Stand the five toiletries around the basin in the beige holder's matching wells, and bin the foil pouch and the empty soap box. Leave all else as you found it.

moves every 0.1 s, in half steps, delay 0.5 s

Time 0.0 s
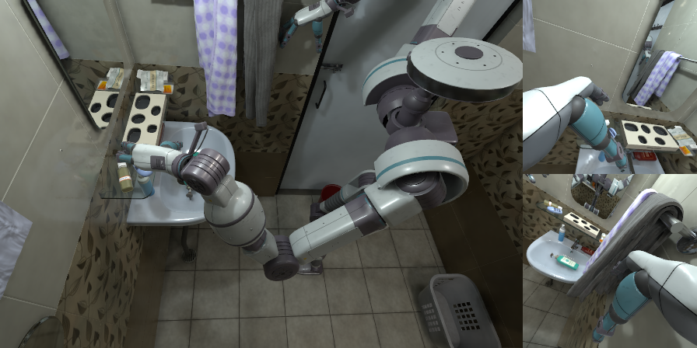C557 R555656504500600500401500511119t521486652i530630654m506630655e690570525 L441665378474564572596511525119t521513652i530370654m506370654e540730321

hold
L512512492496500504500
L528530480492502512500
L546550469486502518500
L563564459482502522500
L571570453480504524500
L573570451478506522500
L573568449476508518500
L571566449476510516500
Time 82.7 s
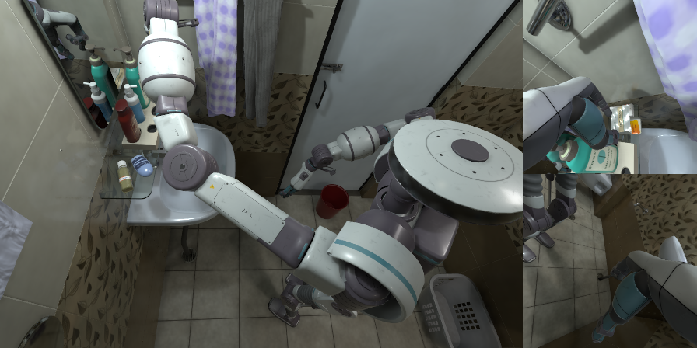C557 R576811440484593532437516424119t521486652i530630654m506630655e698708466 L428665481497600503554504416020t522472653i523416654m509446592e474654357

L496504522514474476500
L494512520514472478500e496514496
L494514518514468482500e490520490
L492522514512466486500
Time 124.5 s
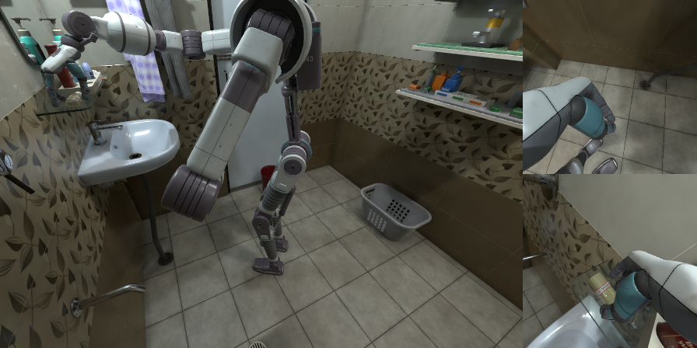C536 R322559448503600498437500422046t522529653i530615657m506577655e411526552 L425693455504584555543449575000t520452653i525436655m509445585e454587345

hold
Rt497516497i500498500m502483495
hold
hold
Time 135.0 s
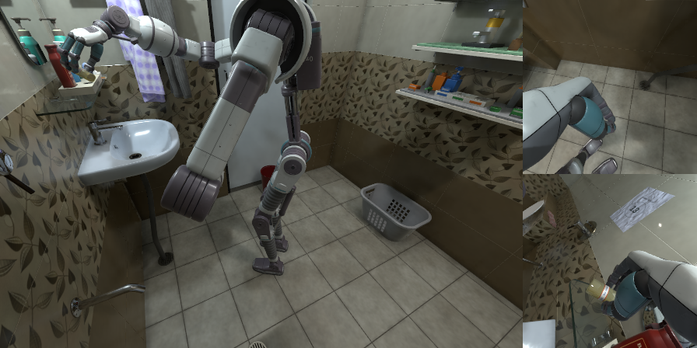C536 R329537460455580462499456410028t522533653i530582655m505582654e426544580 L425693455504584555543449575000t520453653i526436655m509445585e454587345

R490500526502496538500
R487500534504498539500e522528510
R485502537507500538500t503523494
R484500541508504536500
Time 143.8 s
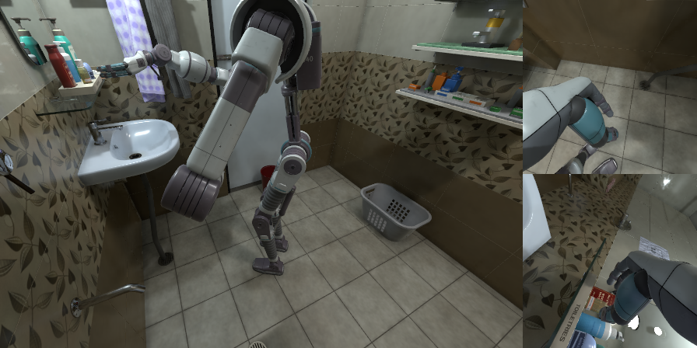C536 R328547498405518475523489403054t521521653i530596654m506595655e457576599 L425693455504584555543449575025t520474653i524410656m509446592e454586345

R515506507484512467500 L479406523503518503500t500499501i500501500e471468491
R519500506484514468500 L473400525503516503500t500499501e470466493
R523508508484516468500 L473404525503516503500e469468497
R526506510485518469500 L471404526503516503500e468466499
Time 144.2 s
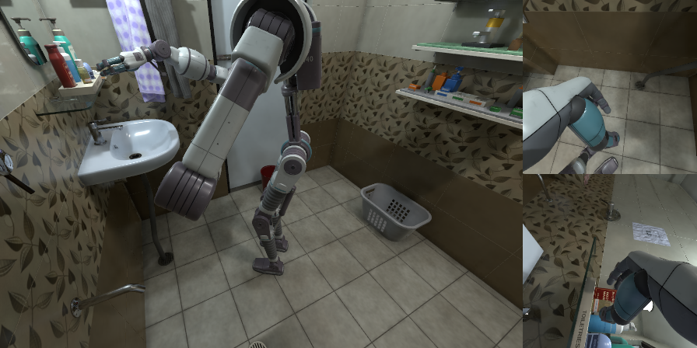C536 R330546498410537478512472405054t521521653i530596654m506595655e456575598 L422677458507583555550450570028t521476653i522408655m509446593e449580342

R530512511486518467500 L472406527504516502500e466470502
R536510512487520470500 L469404530504516502500e465470504
R544520515492522470500 L468408532504516502500e465472509
R554516518493524473500 L463404534505514502500e464472512
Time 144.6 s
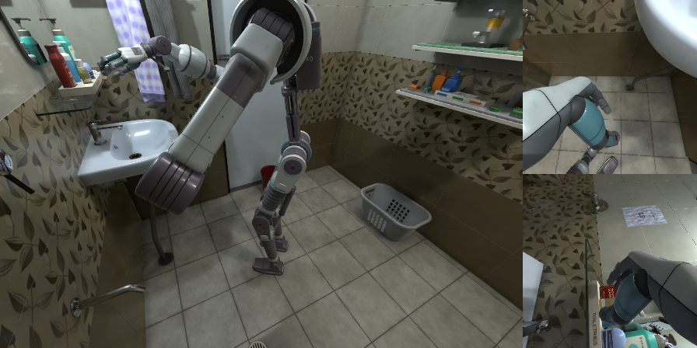C536 R333548500419556481494460409054t521521653i530596654m506595655e456577597 L417656464511583555560450562027t521475653i522409655m509446593e443573341

R560528523493526473500 L462408536506514501500e463474514
R561542530492528474500 L461412537508512501500e461478518
R559542535489530480500 L456408539508510501500e460476521
R558556542486532483500 L455412541509510500500e460478526
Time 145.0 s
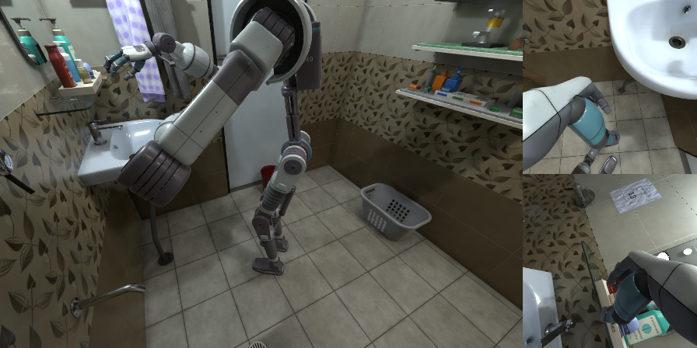C536 R341552503432572486470455416054t521520653i530596654m506596655e459580597 L410635470516582555568450554027t521474653i522409655m509446593e435567342

R557562550482532485500 L452412544511508500500e459480528
R555570553482532487500 L453416547511506500500e459482532
R552572554482532492500 L451418550512506499500
R549572557482532496500 L447418553514504498500
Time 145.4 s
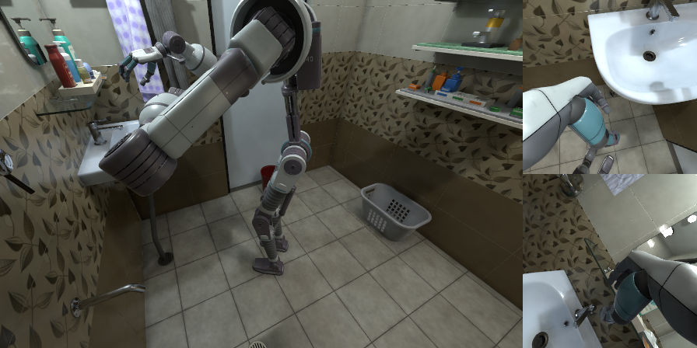C536 R354559509445583493446458427054t521520653i530596654m506596655e468586599 L402615478520579558574449544027t521474653i522409655m509446593e427561346

R549580557480532495500 L445426554515502496500
R545580560479532497500 L443426558515500496500
R543582561480532500500 L444428560518498495500
R543584561479532502500 L446434561518496495500e465492548
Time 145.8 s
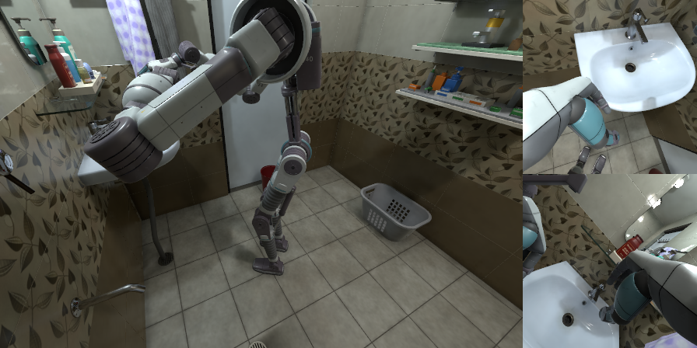C536 R367573520452588494426456449054t521520653i530596654m506596655e489598600 L392596487524575562576446536027t521474653i522409655m509446593e418557353

R540580558481530503500 L446438561518496495500e467494549
R534572555483528503500 L445438563520494496500e470498552
R528562545486524502500 L442444561518492495500e470500557
R522548534490518502500 L438448560514492498500e468496560
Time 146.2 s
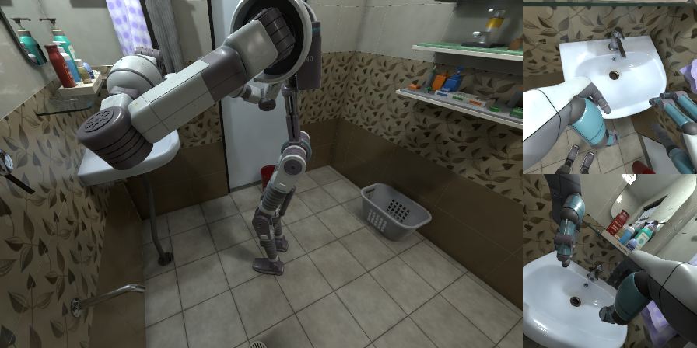C536 R377590533453588491416452475054t521520653i530596654m506596655e516608596 L380579500527567569574440529027t521474653i522409655m509446593e409556363

R512530521495512502500 L432450559510492502500e468488562
L428456557506494505500e467482564
L423458555503494508500
L418464551500492511500
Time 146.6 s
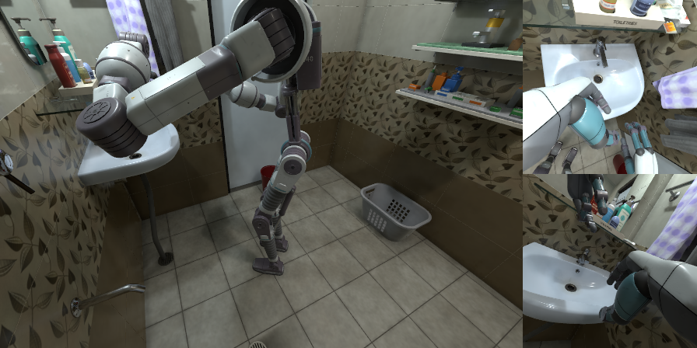C536 R385606545449585489414449501054t521520653i530596654m506596655e539615585 L368565514527556579571433523027t521474653i522409655m509446593e402555375

L415464547495492515500
R500500500 L413468546490494517500
L410470543487494518500e471450568
L409474540486494520500e475448565
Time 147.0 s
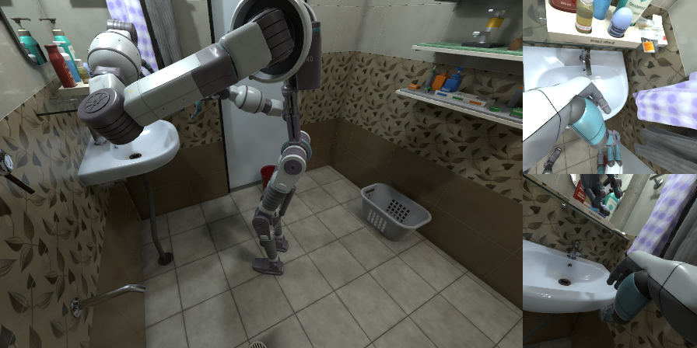C536 R388611549448584490415448509054t521520653i530596654m506596655e543617581 L352554527523551583571433522027t521474653i522409655m509446593e394551389

L406478539483494523500e478448567
L405482536480494524500e480448572
L403482535480494526500e484446574
L400484536479494528500e491446579
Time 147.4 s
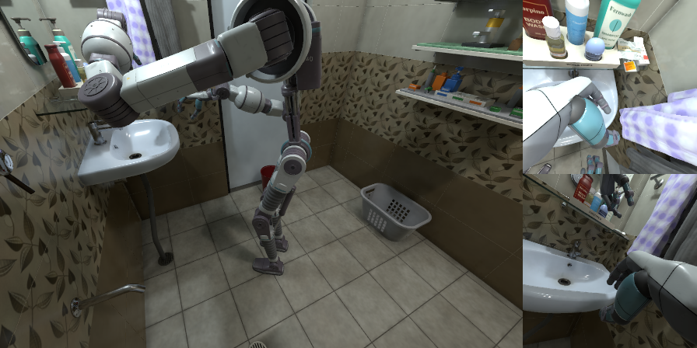C536 R388611549448585490415448509054t521520653i530596654m506596655e543617581 L333546537515557581576441527027t521474653i522409655m509446593e388543405

L401490534476494529500e494448585
L402492533473494530500e498450587
L406496528473492530500e503456587
L408496524476494529500e509460587
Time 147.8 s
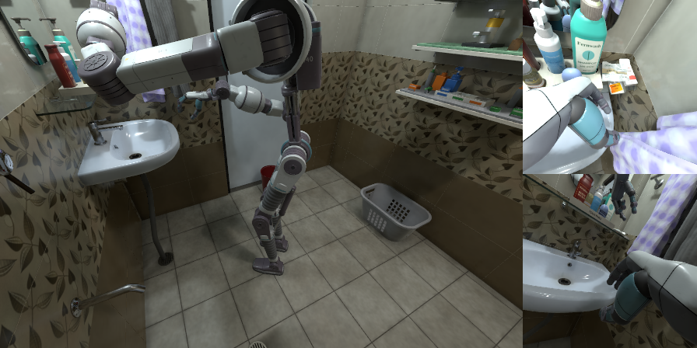C536 R388611549448585490415448509054t521520653i530596654m506596655e543617581 L312542545503568573583458536027t521474653i522409655m509446593e383531420

L417506518480494526500e512470580
L428528509483496519500e512490567
L447544500490496513500e508508545
L465544495
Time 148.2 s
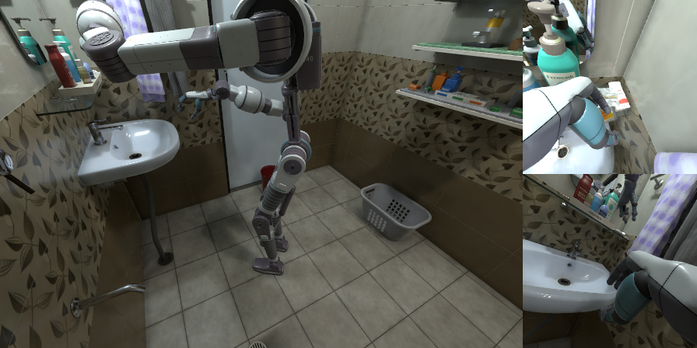C536 R388611549448585490415449509054t521520653i530596654m506596655e543617581 L290540551487579560588481544027t521474653i522409655m509446593e383520439

L481526494
L495518496499500502500
hold
hold
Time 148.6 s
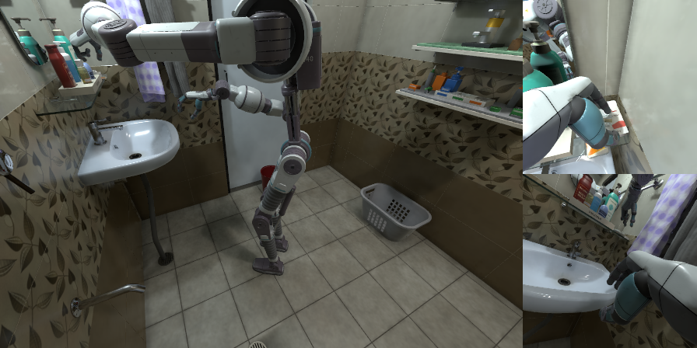C536 R388612549448585490415449509054t521520653i530596654m506596655e544617581 L273544554475584548588500547027t521474653i522409655m509446593e385517454

hold
hold
hold
R498500499 L499500497
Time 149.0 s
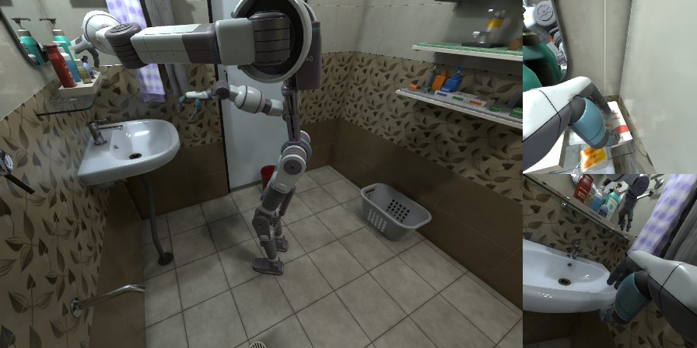C536 R388611549448585490415449509054t521520653i530596654m506596655e543617581 L270549553472584547588503548027t521474653i522409655m509446593e386518455

hold
hold
hold
hold
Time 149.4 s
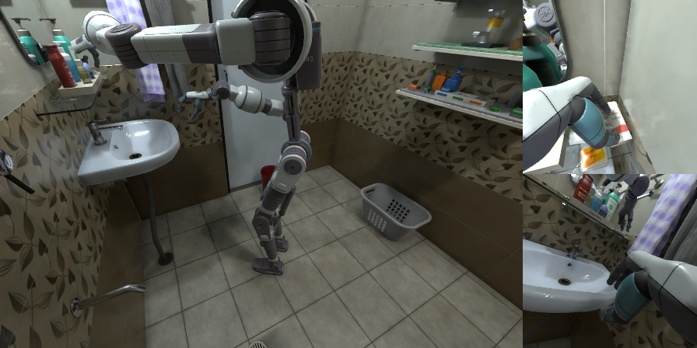C536 R388611549448585490415448509054t521520653i530596654m506596655e543617581 L270548554472584547588503548027t521474653i522409655m509446593e386518455

L500504500
L497508501
L494510499
L494510499
L496510500
L496510500
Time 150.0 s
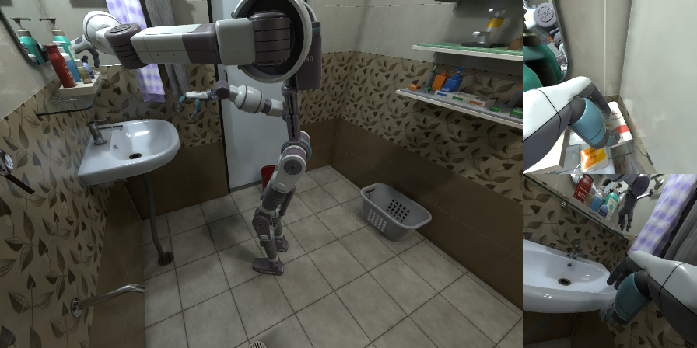C536 R387611549448585490415448509054t521520653i530596654m506596655e543617581 L270549553472584547588503548027t521474653i522409655m509446593e386519455

L496510500
L496512500
L496512500
L498510499
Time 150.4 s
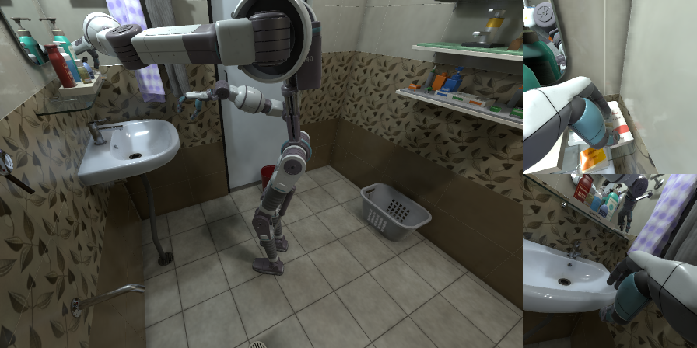C536 R387611549448585490415448509054t521520653i530596654m506596655e543617581 L269551553472584547588503548027t521474653i522409655m509446593e386519456

L500508500
L500508500
L500508500
L500508500
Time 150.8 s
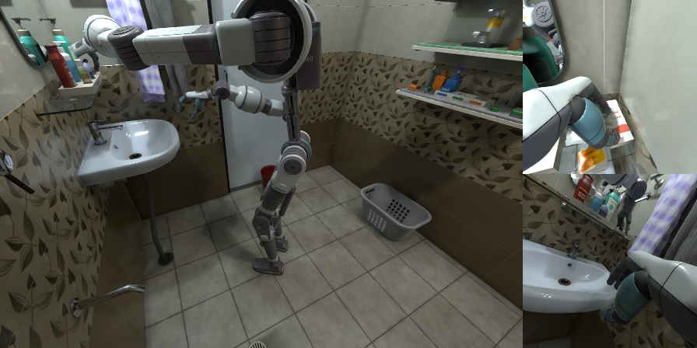C536 R387611549448585490415448509054t521520653i530596654m506596655e543617581 L268553553472584547588503548027t521474653i522409655m509446593e386520457

L500500500i500501500
hold
hold
hold
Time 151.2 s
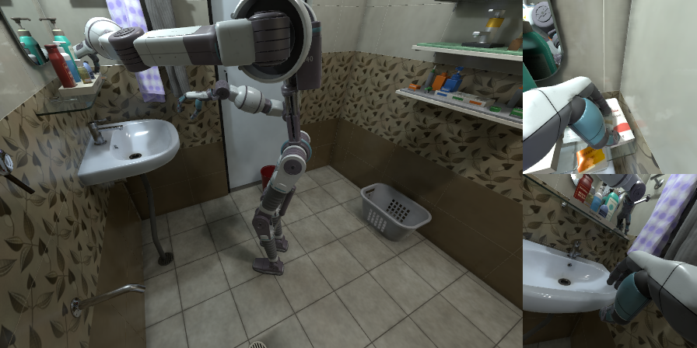C536 R387611549448585490415448509054t521520653i530596654m506596655e543617581 L268555553472584547588503548026t521474653i522409655m509446593e386521457

hold
hold
hold
hold
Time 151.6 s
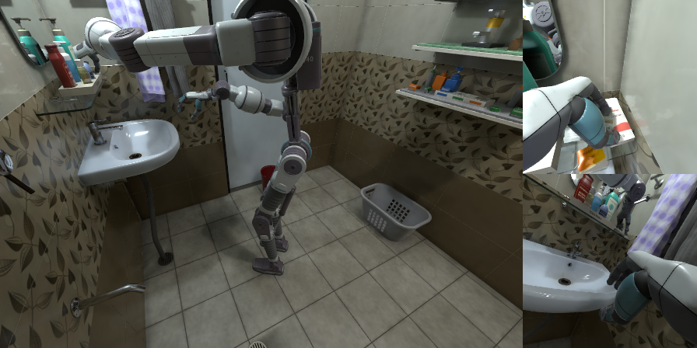C536 R387611549448585490415448509054t521520653i530596654m506596655e543617581 L268555553472584547588503548026t522474653i522409655m509446593e386521457

Lt500497500i500503500
L496502498t500495500i500506500
Lt500495500
L496502498t499495500i500506500
L495504498t499495500i500506500
L495502498t499495500i501506500
L495502498t499495500i501506500
Lt499495500i501506500
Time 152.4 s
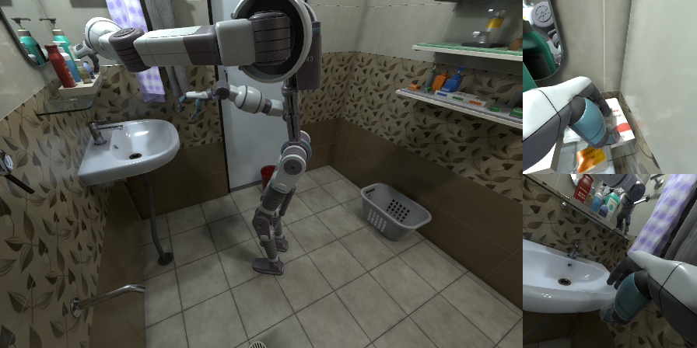C536 R387611549448585490415448509054t521520653i530596654m506596655e543617581 L267555553472584547588503548020t522471654i522414655m509446593e386521458

L496502500t499494500i501506500
L494502499t499494500i501506500
Lt499493499i501507499
L496502498t499493499i501507500
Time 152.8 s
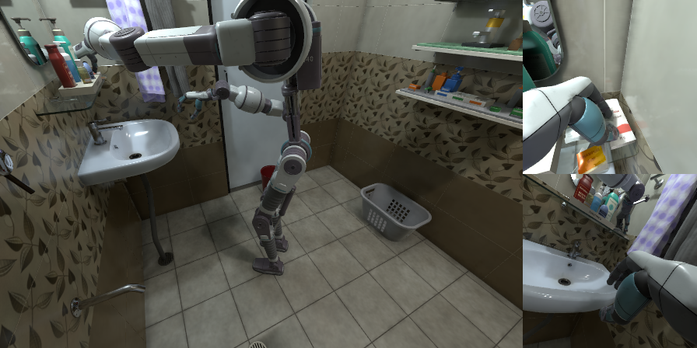C536 R388611549448585490415448509054t521520653i530596654m506596655e543617581 L267555553472584547588503548012t522466654i523420655m509446593e387521458

L495502498t498493499i500506500
L495502498t499494500i501506500
L496502500t499495500i501507499
L496502500t499494499i501508498
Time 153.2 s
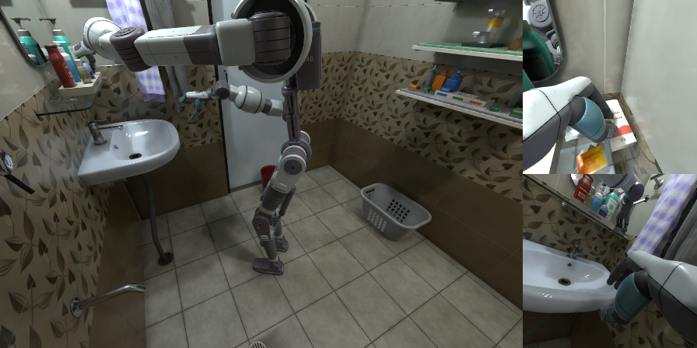C536 R388611549448585490415448509054t521520653i530596654m506596655e543617581 L266555552472584547588503548003t523460654i524427655m509446593e387521459

Lt499496499i500505499
L498504499t500492497i501508497m500500498
L498504499t501487496i502512496m500501496
Lt500485496i502513496
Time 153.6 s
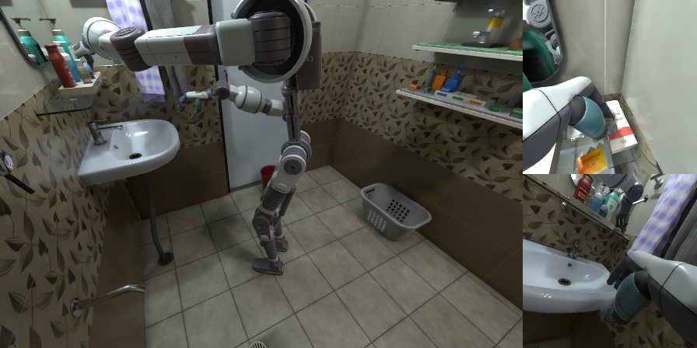C536 R388611549448585490415448509054t521520653i530596654m506596655e543617581 L265555552472584547588503548000t522455654i525432656m509446593e387521459

Lt500484496m500500496
Li502512496m500500496
Lm500500496
Lm500500496
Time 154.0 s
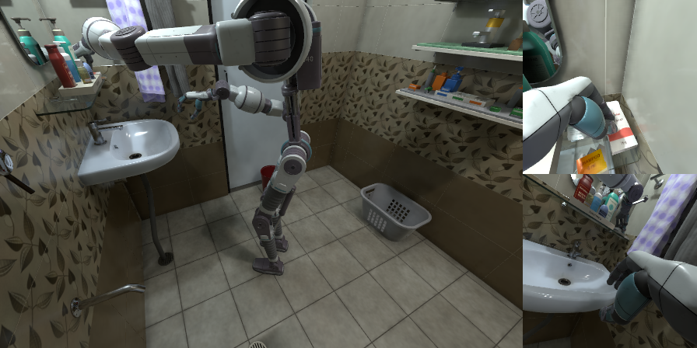C536 R388611549448585490415448509054t521520653i530596654m506596655e543617581 L264555552472584547588503548000t522457654i525435655m509446591e387520459

Lm500500496
Lm500500496
Lm500500496
Lm500499497
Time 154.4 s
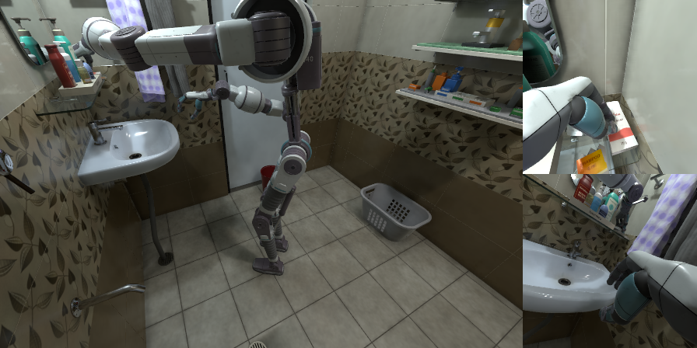C536 R388611549448585490415448509054t521520653i530596654m506596655e543617581 L264555552472584547588503548000t522456655i525435655m509446586e387520459

hold
Lm500498499
Lm500499499
hold
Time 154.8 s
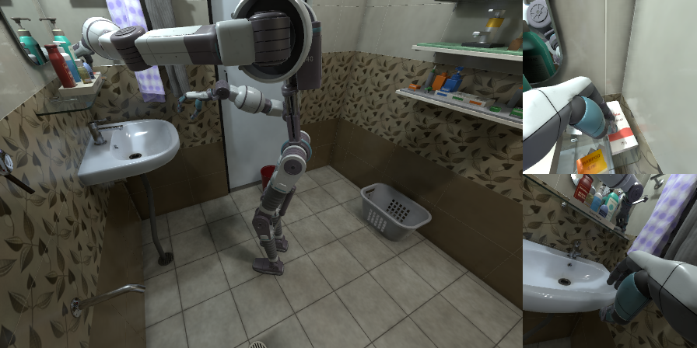C536 R388611549448585490415448509054t521520653i530596654m506596655e543617581 L264555552472584547588503548000t522456655i525435655m509446581e387520459

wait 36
L500496500
L501488498
L501480498t501486496i502511496
L503474497t501489497i501508498m500500501
L507464499t501490497i501507498m500501502
L509454500m500501503
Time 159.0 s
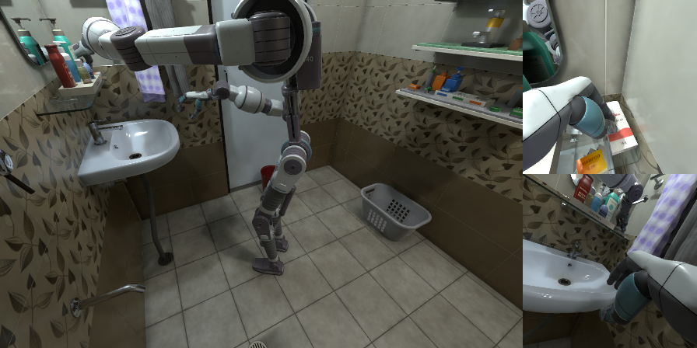C536 R388611549448585490415448509054t521520653i530596654m506596655e543617581 L264554552472584547588503548000t521456655i525435655m509444578e387520459

R500500500 L509454500m500501503
L508464501m500500503
L504482500
hold
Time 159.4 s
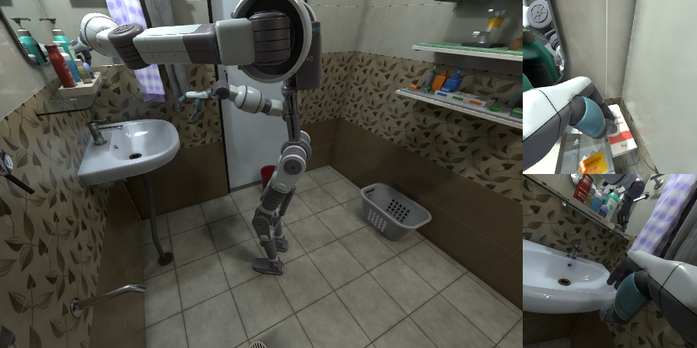C536 R387611549448585490415448509054t521520653i530596654m506596655e543617581 L265549551472584547588503548000t521456654i525434655m509444579e386518458

hold
hold
hold
hold
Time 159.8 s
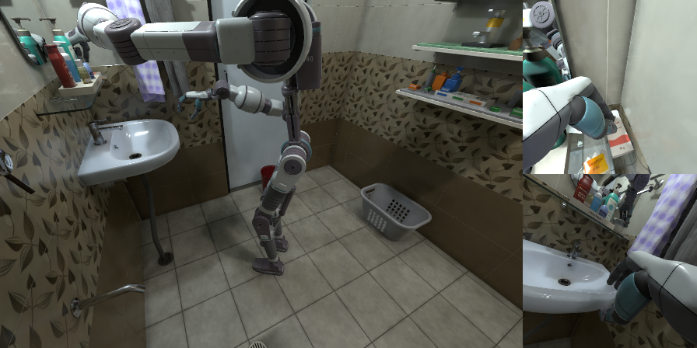C536 R387611549448585490415448509054t521520653i530596654m506596655e543617581 L267540551472584547588503548000t521456654i525434655m509445583e386515457

L502500501
hold
hold
hold
hold
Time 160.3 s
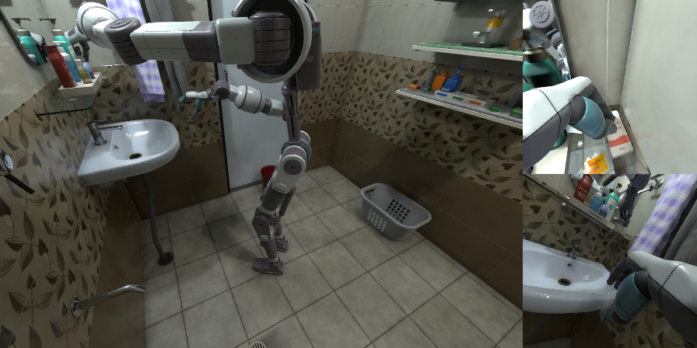C536 R387611549448585490415448509054t521520653i530596654m506596655e543617581 L267540551472584547588503548000t520456654i525434655m509445583e386515457

L500500500
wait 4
Rt500502500 L502500501
L513498506500508500500
Rt501506499i500498500m500499499 L525496509500518500500
Rt500501500i500499500m500498500 L534496511500528500500e490508454
Rt500501500m500499500 L544492513501532498500e489510447
Rt500505500i500497500m500498500 L565490512503530499500t501489497i501509497e488518433
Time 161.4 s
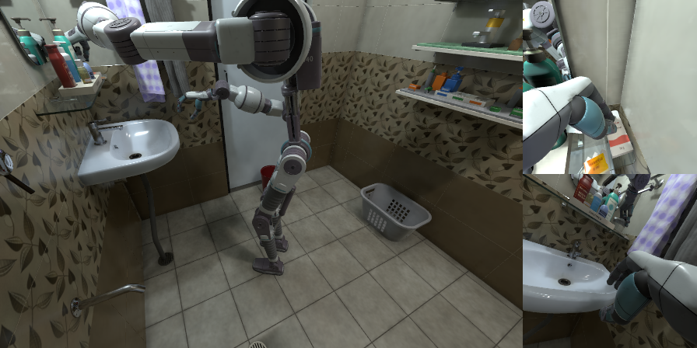C536 R387611549448585490415448509054t521521653i530596654m506596655e543617581 L267540551472584547588503548000t521456654i525434655m509445583e386515457

Rt500499500i500499500m500499500 L582496504504526500500t502488497i502510497m500500498e488528420
L594492492505520498500t502487497i502511497m500500497e493528413
L602494483506516496500t502486496i502512496e497530415
L602500478508512497500t502485496i502513496m500499498e500532417
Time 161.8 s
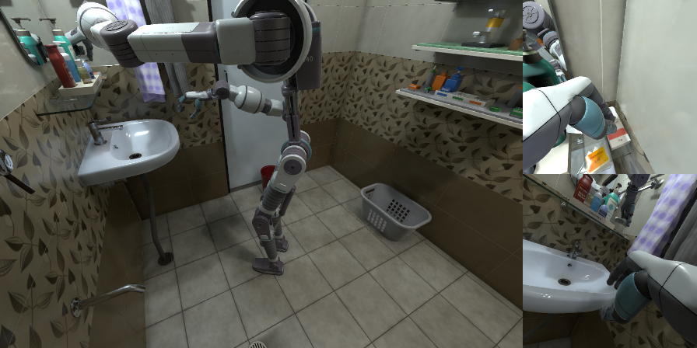C536 R387611549448585490415448509050t521524653i530594654m506594654e543617581 L273540554479584550594504534000t521456654i525434655m509445583e384517448

L600504473506508496500m500499498e502530422
L599508470506508496500e505528426
L598514467504508495500e509528427
L594518461505508494500e512526431
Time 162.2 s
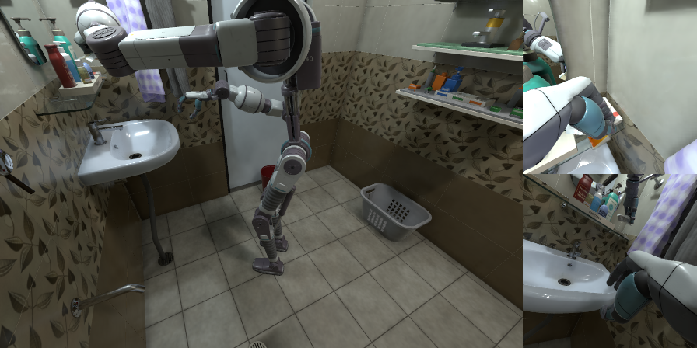C536 R387611549448585490415448509049t521524653i530593654m506593654e543617581 L292538554487582555598503518000t521455654i525434656m509445581e382523430

L591520458504508491500e513526431
L590524455504506491500e515526432
L589530454502506490500e518526436
L587532454500506489500e519524438
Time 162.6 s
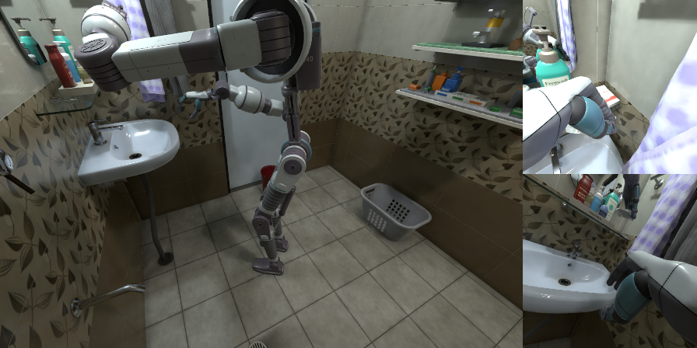C536 R387611549448585490415448509050t521523653i530593654m506593654e543617581 L314539549491580560599502513000t521456655i525435655m509444579e384530413

L585534453501504487500e520522441
L582542449500502485500e522522442
L577542447498502484500e524520443
L573546445497502483500e526520442
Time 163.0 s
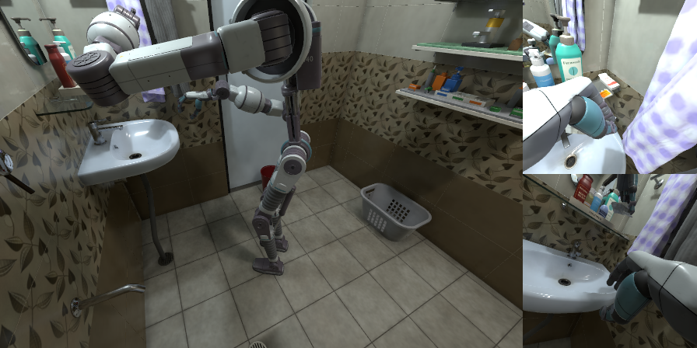C536 R387611549448585490415448509050t521523653i530593654m506593654e543617581 L334544540497578563600497509000t520456655i526435655m509444579e387536399

L569552444497500483500e528520442
L568556441496500480500e532518440
R496498498 L567560438495500478500e534516439
R478484495494506499500 L562562436495498478500t503483496i502512496e536514439
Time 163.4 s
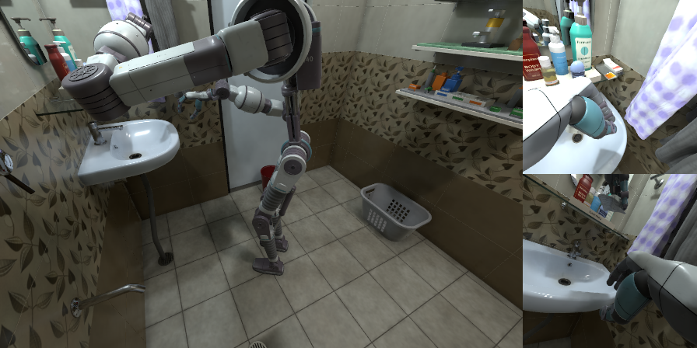C536 R387611549448585490415448509050t521523653i530593654m506593654e543617581 L352552530505577564599488507000t520456655i526435655m509444579e392541386

R456468487486510498500 L556568433492496479500
R432450480480516500500 L552570434492496479500t503483495i501512496
R420440477478520499500 L549572436492496479500
R418434474477520498500 L549574436493496481500
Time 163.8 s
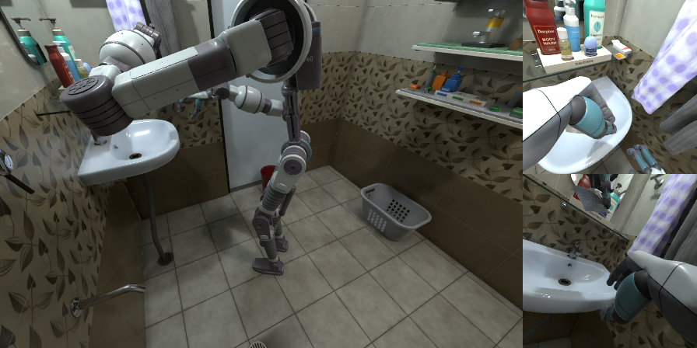C536 R387611549448585490415448509050t521523653i530593654m506593654e543617581 L368563517514577562597476507000t519457655i526436655m509444579e399545373

R418428472478520501500e378514425 L550574439494494484500e542508446
R421428471479522502500e384496456 L552576444493494486500t504485496i502509497
R424426470481522503500e388482487 L550576448492494488500t504486497i501508498m500500501
R427422472485522504500e389468512 L549576450493494490500t504488497i501507498m500501502
